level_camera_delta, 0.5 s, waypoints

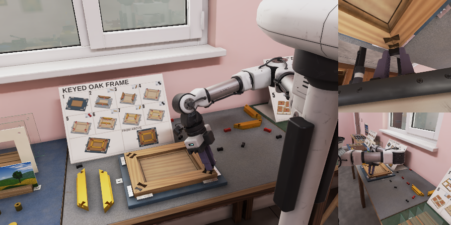R 110 547 720, 35 92 -19, 47 0 88, 21. Base. Camera 613, -2 44 90, 100 5 0

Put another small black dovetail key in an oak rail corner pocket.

R500511500500500500479 B500500500
